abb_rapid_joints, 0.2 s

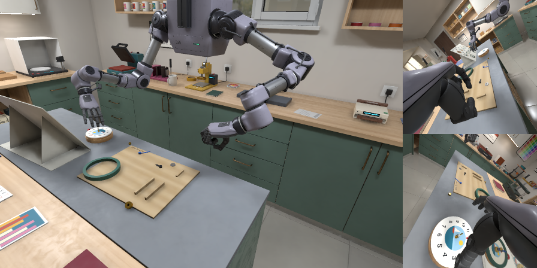R joints 18 14 93 50 -97 -65, 497 -258 980, 0 -1 -100, 26 96 -1, 96, tips 15 -34 109, 28 126 110, 5 127 111, -18 127 108, -44 121 88. L joints -17 67 103 120 -52 -78, 380 381 1023, 14 -31 -94, -40 85 -34, 10, tips 15 -29 108, 22 -64 109, 5 -44 74, -11 -40 66, -27 -38 59. Torso joints 775. Base. Camera 976 811 1453, -70 -55 -46, -63 78 2
T_ROB_R: MoveAbsJ [17.9,14.1,92.8,49.7,-97.4,-65.2], vmax, fine, tool0;
T_ROB_R: g_MoveTo 96.0;
T_ROB_R: Set_thumb [14.7,-33.7,109.3];
T_ROB_R: Set_index [28.3,126.0,110.4];
T_ROB_R: Set_middle [5.0,127.0,111.2];
T_ROB_R: Set_ring [-18.3,127.0,107.8];
T_ROB_R: Set_little [-43.9,120.6,87.6];
T_ROB_L: MoveAbsJ [-17.3,66.7,103.4,120.3,-52.5,-78.4], vmax, fine, tool0;
T_ROB_L: g_MoveTo 9.8;
T_ROB_L: Set_thumb [15.2,-29.0,108.4];
T_ROB_L: Set_index [22.4,-63.8,109.4];
T_ROB_L: Set_middle [5.0,-43.8,73.8];
T_ROB_L: Set_ring [-11.3,-40.1,66.5];
T_ROB_L: Set_little [-27.0,-37.5,59.1];
Set_torso [774.6];
Set_base [0.0,0.0,0.0];

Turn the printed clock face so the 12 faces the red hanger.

T_ROB_R: MoveAbsJ [22.4,12.9,84.8,50.7,-103.6,-78.6], vmax, fine, tool0;
T_ROB_R: Set_thumb [14.7,-33.8,108.8];
T_ROB_R: Set_index [27.8,125.4,110.8];
T_ROB_R: Set_middle [5.0,127.1,111.5];
T_ROB_R: Set_ring [-18.5,127.1,107.7];
T_ROB_R: Set_little [-43.4,119.9,88.4];
T_ROB_L: g_MoveTo 9.9;
T_ROB_L: Set_thumb [15.2,-29.3,108.5];
T_ROB_L: Set_index [22.3,-63.1,109.3];
T_ROB_L: Set_middle [5.0,-43.8,73.7];
T_ROB_L: Set_ring [-11.3,-39.3,66.0];
T_ROB_L: Set_little [-27.0,-37.5,59.0];
Set_base [0.1,-0.2,0.0];
